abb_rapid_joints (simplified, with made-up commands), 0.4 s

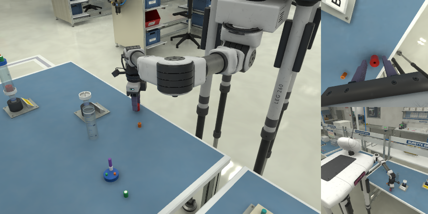R joints 2 100 99 128 88 77 115, 401 -339 27, -1 0 -100, -89 -45 0, 44. Torso joints 646. Base. Camera 1116 260 642, -69 -46 -56, -56 83 1
MoveAbsJ [1.5,99.7,99.2,128.3,87.6,76.7,114.6], v10, fine, tool0;
g_MoveTo 43.8;
Set_torso [646.4];
Set_base [0.0,0.0,0.0];

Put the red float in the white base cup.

MoveAbsJ [1.6,99.4,99.6,128.2,88.1,76.5,114.6], v10, fine, tool0;
g_MoveTo 0.0;
